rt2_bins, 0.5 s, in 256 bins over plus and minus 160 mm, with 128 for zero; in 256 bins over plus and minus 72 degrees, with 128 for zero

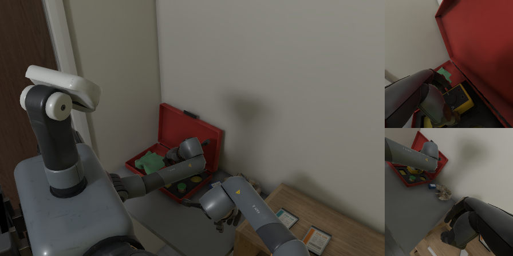R 450 38 995, 1 0 -100, 84 55 1, 20, tips 17 28 124, 25 66 125, 6 65 125, -14 65 121. L 539 492 849, 14 9 -99, 29 -96 -5, 51, tips 17 -12 124, 26 -79 124, 6 -79 124, -15 -79 121. Base. Camera 5 -552 1855, 41 71 -57, 87 -50 0

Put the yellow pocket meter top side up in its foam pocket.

0 128 128 128 128 128 128 200 128 128 128 128 128 128 128 128 128 128 128 128 128 128 116 128 128 128 159 127 128 128 128 128 128 128 128 128 128 129 127 128 128 128
